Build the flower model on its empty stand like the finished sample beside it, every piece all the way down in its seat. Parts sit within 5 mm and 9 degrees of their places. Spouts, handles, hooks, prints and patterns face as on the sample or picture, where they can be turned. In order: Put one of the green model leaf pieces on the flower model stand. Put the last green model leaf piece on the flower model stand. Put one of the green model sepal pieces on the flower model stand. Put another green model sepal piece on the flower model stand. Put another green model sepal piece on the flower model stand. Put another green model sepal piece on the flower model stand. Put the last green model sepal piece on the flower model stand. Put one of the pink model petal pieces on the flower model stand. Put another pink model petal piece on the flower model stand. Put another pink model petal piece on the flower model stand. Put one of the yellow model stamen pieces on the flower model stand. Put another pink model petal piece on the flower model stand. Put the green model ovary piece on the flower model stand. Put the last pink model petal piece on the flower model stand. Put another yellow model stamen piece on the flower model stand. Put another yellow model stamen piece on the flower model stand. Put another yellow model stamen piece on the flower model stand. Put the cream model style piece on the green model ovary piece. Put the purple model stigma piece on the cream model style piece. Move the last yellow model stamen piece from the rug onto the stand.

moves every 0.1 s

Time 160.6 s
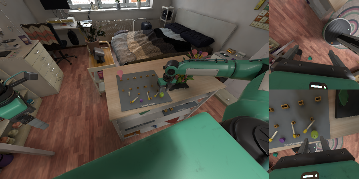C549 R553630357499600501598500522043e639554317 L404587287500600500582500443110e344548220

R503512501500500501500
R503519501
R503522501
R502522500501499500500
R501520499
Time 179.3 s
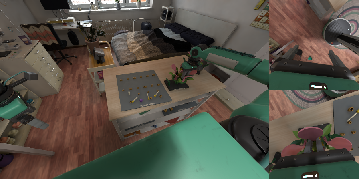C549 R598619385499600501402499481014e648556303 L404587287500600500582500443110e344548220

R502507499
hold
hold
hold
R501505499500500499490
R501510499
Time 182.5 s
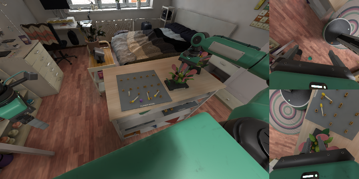C549 R582601376485598489433498574026e647554305 L404587287500600500582500443110e344548219

R470501485494554509500
R470501487496554510500
R471504488499554511500
R472508489501553511500
R475514490502549510500
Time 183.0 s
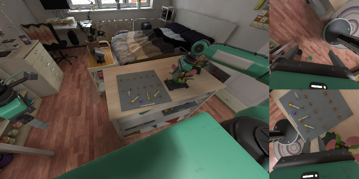C549 R565602369464593510526499597026e652556295 L404587287500600500582500443110e344548220

R478520492503546508500
R481524493504543507500
R483526493505540506500
R484528493506538505500
R485528492506537504500e480499541 Le501502498
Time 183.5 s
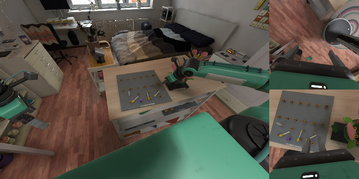C549 R554615366474587543586500551026e651557296 L404587287500600500582500443110e344548220

R487528493506537503500
R488527493507538502500
R486530491508540501500
R484529489509544500500
R485528488508542500500
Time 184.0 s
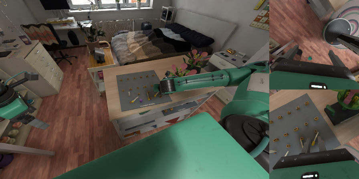C549 R546630361511580559598501481026e631562325 L404587287500600500582500443110e344549220

R488525488507537499500e429526555
R492519490505529498500e444522538
R495513493503520498500e460517524
R499510496501511499500
R501506498501505500500
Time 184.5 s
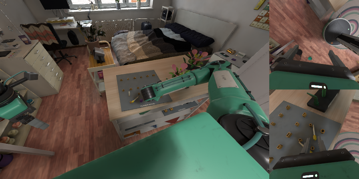C549 R541639356540575553579502439026e610573341 L404587287500600500582500443110e344548220

R502504499
hold
hold
hold
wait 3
R502503501499500500500
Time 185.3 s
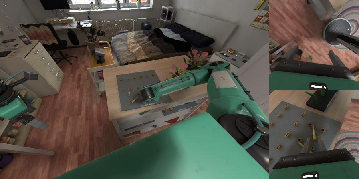C549 R541640356540575553578502438026e609573341 L404587287500600500582500443110e344548220

R504505502
R506509504
R508511506
R508511507500499500500
R506510506
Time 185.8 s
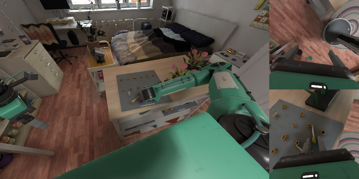C549 R544644359540575552579501438026e611574340 L404587287500600500582500443110e344548220

R504508504
R503504502
R502502500
hold
R501501500500500500474
R501501500
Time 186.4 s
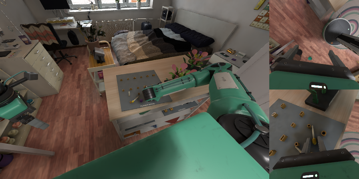C549 R544646360540575552579501438020e612574339 L404587287500600500582500443110e344548220

hold
hold
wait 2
R501498499
R502493499
R502482500499500501500
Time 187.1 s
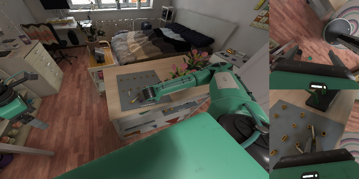C549 R544643360540575552579501438013e612574339 L404587287500600500582500443110e344548220

R502472501499498501500e501483503
R504464503497492502500
R507460506493485504500
R511459510488474506500
R515461512483465507500
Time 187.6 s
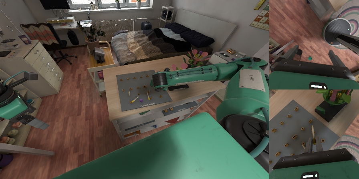C549 R547623364519585550593500464013e627561330 L404587287500600500582500443110e344548220

R517464512481461505500
R517467512481460503500
R517469512481460500500
R519468511480459496500
R522467510480457493500e490489513
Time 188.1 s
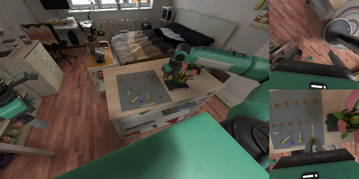C549 R556604370492598519593501537013e643554311 L404587287500600500582500443110e344549220

R526463512479453488500e481485526
R530461513480450484500e473484535
R532466515484448480500e469485537
R533475517487448477500e470483533
R534490520492448474500
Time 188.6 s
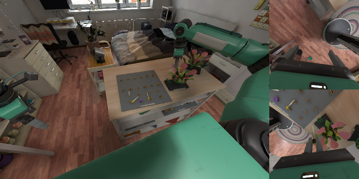C549 R572587379522597494526500597013e635547321 L404587287500600500582500443110e344548219

R535502522497448473500
R533515523502451474500
R530523524506454476500
R525528522508459480500
R519529519509465485500
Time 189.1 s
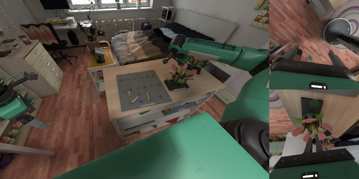C549 R586596391551579533447499585013e636550320 L404587287500600500582500443110e344548220

R513527513507475490500
R508524508506483493500
R504520504504490496500
R502516501e496498506
R502511500
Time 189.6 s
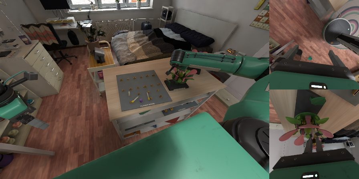C549 R589606395549572550429499571013e641553315 L404587287500600500582500443110e344549220

R501506500500499500500
R501504499
hold
hold
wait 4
R502503499501500500500
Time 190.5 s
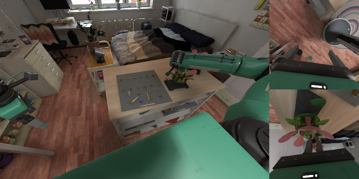C549 R589607395549572550429499570013e641553315 L404587287500600500582500443110e344549220

R503504499
R503505499
R502506499
R501507499
R501506499
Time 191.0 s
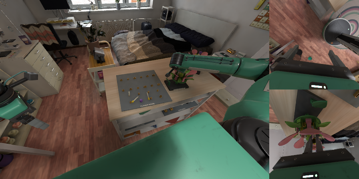C549 R589610395549571550429499570013e641554315 L404587287500600500582500443110e344549220

hold
R502502499
hold
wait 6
R502505499
R503509500
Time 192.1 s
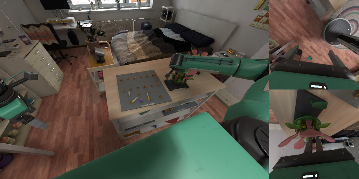C549 R589611395549571551429499570013e641554315 L404587287500600500582500443110e344549220

R503512500
R503513500
R503510500
R503508500
hold
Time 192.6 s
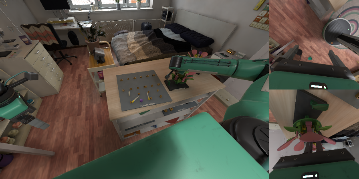C549 R590613396549570551429499570013e641555316 L404587287500600500582500443110e344549220

hold
R503506499
R503503499499500501511
hold
hold
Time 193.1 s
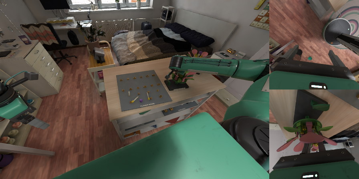C549 R590614395549571551429499570024e640555315 L404587287500600500582500443110e344548220

hold
hold
hold
hold
R501498499
R501493499
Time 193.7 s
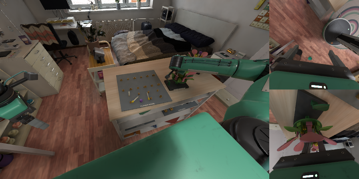C549 R589613395549571551429499570024e641554315 L404587287500600500582500443110e344548220

R500484499500501501500
R499476497499503501500
R493471492497509503500
R484470487495517507500
R471477478493529512500e467482537
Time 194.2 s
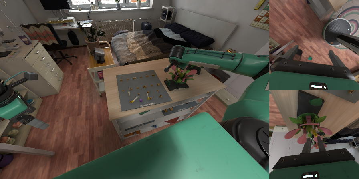C549 R585600392551576541439498579024e638552318 L404587287500600500582500443110e344549220

R460485471492539516500e460484542
R450495466493546520500e462493538
R444505463496551524500e468499530
R441515463500553525500e477503521
R441523466504553525500
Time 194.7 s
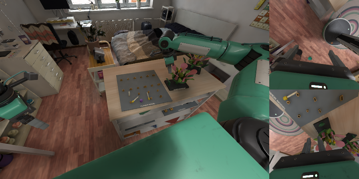C549 R559598374531595496519498598024e626549330 L404587287500600500582500443110e344548219

R440532468510553524500
R441538471514552521500
R446539474515549517500
R451538477516545514500e480511518
R456536480518542511500e469515524 Le499503498
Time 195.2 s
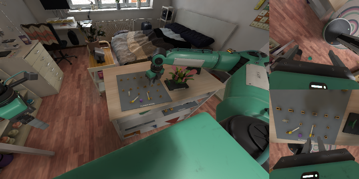C549 R529615360497600509590499545024e623556333 L404587287500600500582500443110e344548220

R459533481519540507500e456524531
R461531481518539505500e440527536
R461530480519541502500e421528540
R461528478520542498500
R464525478518539496500e398532527
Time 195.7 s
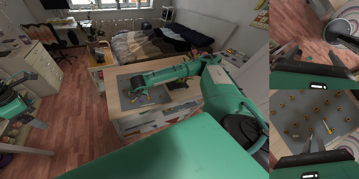C549 R507632350512590542596500471024e591570350 L404587287500600500582500443110e344549220

R470521480515534495500e405515517
R481515485510526495500e426497510
R489510490507517497500e447490505
R495507494503509498500e467492502
R498505497501504499500e479494501
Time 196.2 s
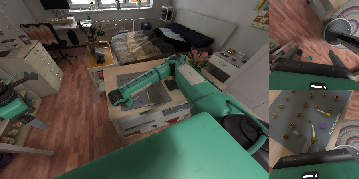C549 R497639343538580546575502434024e560571355 L405587287500600500582500443110e345549220

Re487493501
R501502500e489491501
Re491491501
hold
hold
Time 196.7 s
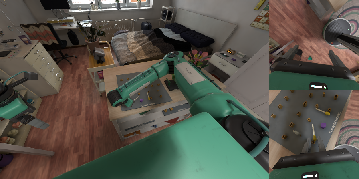C549 R497640343539580545575502434024e557568355 L405587287500600500582500443110e344549220

hold
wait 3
R503502500
R504505502499500500500
R506509504
R507512506
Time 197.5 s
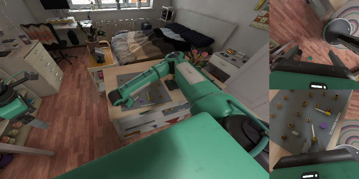C549 R498642344539581545575501433024e559568355 L405587287500600500582500443110e344549220

R507512506
R507510505
R505507503
R503505501
hold
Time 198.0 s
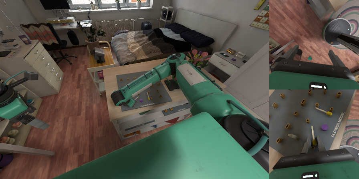C549 R500646347539581545575501433024e561570355 L405587287500600500582500443110e344549220

hold
R501500500500499500476
hold
hold
R502501499
hold
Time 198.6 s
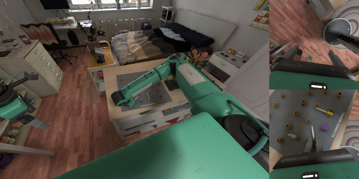C549 R500646347539581545575501434013e561570355 L405587287500600500582500443110e344549220

hold
hold
R501497499
R501491499
R502480500499501501500
R505468501499502502500e503480502
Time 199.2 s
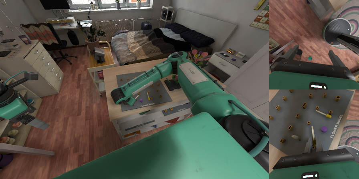C549 R500640347538581544575501434013e563568355 L405587287500600500582500443110e344549220

R514460503497506504500e518474502
R525457506494510506500e533465500
R539456510490515510500e555463493 Le500503498
R549456513487520515500e575470483
R557457516486524519500
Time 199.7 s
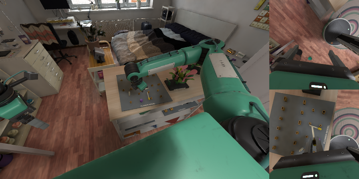C549 R518616352529593521555501417013e591551351 L405587287500600500582500443110e345549220

R560457518488526521500
R561458520490527522500
R559460520492527523500
R559467521494526524500
R559477523497526525500
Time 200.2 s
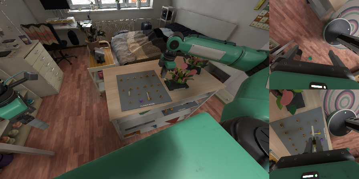C549 R548595363490600500509501400013e635551322 L404587287500600500582500443110e344549220

R560488525499527525500
R560496525502526524500
R560499526505526524500
R559501527507526523500
R558504527508525522500e515504458
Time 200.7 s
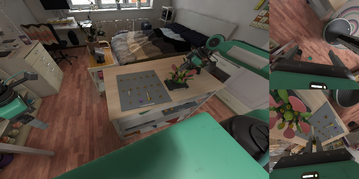C549 R579592378451585521461500408013e654556288 L404587287500600500582500443110e344549220

R556509526510524520500e510506464 Le499504499
R549517523510521516500e506506474
R541521519509517513500
R530525513507512509500
R520524508505508506500
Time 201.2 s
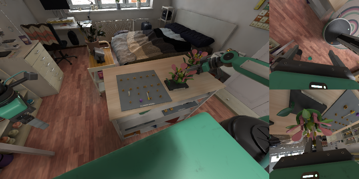C549 R601601388443566549434499425013e658558271 L404587287500600500582500443110e343549220

R510521503503504503500
R505517501501502501500
R502512500
R501508499
hold
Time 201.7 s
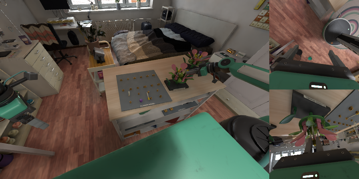C549 R602608389443564552432499427013e659558270 L404587287500600500582500443110e344549220

hold
hold
hold
R502502500
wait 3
R501502500
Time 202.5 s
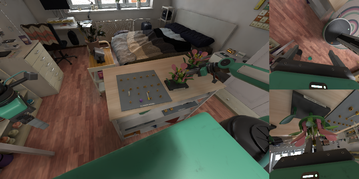C549 R602608389443564552432499427013e659558270 L404587287500600500582500443110e344549220

R501503502
R502504502
R502504500
R502505499
R502506499
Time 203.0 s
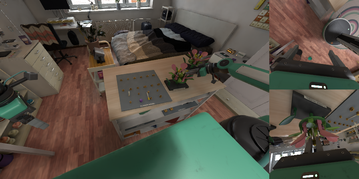C549 R602610390443564552432499427013e658558271 L404587287500600500582500443110e344549220

hold
hold
hold
R502506499
R502509499
R501512500
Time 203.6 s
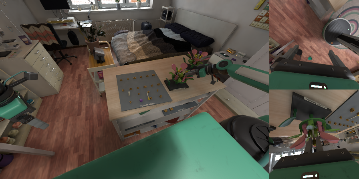C549 R602612390443564552432499427013e658558272 L404587287500600500582500443110e344549220

R501513501
R501509501
R501508500
hold
hold
R502505499
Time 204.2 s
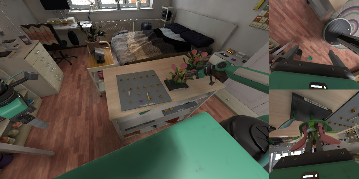C549 R602613390443563553432500427013e658558273 L404587287500600500582500443110e344549221

R502503499499500499511
hold
hold
hold
hold
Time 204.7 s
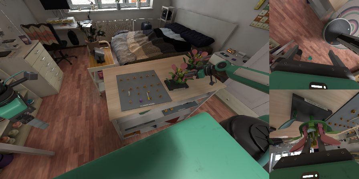C549 R602613390443564552432500427024e658558272 L404587287500600500582500443110e344549220

hold
hold
R502499499
R502495499
R502486499
R500478499499499500500e499500505
